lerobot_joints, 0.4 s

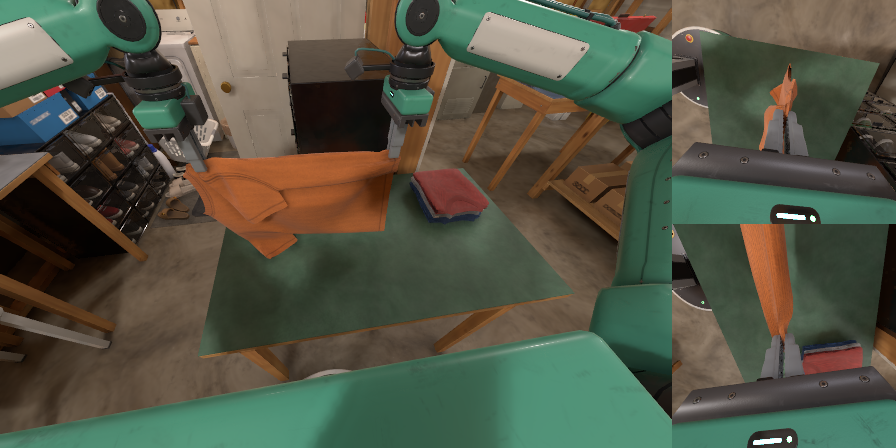R joints 111 44 -88 106 110 -101 -25, 529 -191 300, -1 1 -100, 100 -1 -1, 4. L joints 111 43 -88 105 109 -101 -26, 534 189 303, 0 0 -100, 100 -1 0, 4. Torso joints 560. Base. Head -9 49. Camera 133 -12 548, 65 -10 -75, -15 -99 0
{"right_j1.pos": 111.1, "right_j2.pos": 43.5, "right_j3.pos": -88.0, "right_j4.pos": 105.9, "right_j5.pos": 109.8, "right_j6.pos": -101.1, "right_j7.pos": -24.7, "right_grip.pos": 3, "left_j1.pos": 111.5, "left_j2.pos": 42.7, "left_j3.pos": -88.2, "left_j4.pos": 104.9, "left_j5.pos": 109.5, "left_j6.pos": -101.4, "left_j7.pos": -26.5, "left_grip.pos": 4, "t1.pos": 560.1, "forward.pos": 0.0, "left.pos": 0.0, "turn_left.pos": 0.0, "pan.pos": -8.6, "tilt.pos": 48.7}

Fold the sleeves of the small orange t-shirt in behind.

{"right_j1.pos": 107.0, "right_j2.pos": 41.6, "right_j3.pos": -90.1, "right_j4.pos": 100.9, "right_j5.pos": 104.8, "right_j6.pos": -98.1, "right_j7.pos": -29.1, "right_grip.pos": 0, "left_j1.pos": 107.2, "left_j2.pos": 40.7, "left_j3.pos": -90.2, "left_j4.pos": 99.9, "left_j5.pos": 104.4, "left_j6.pos": -98.4, "left_j7.pos": -30.6, "left_grip.pos": 0, "t1.pos": 560.8, "forward.pos": 0.0, "left.pos": 0.0, "turn_left.pos": 0.0, "pan.pos": -8.6, "tilt.pos": 48.7}
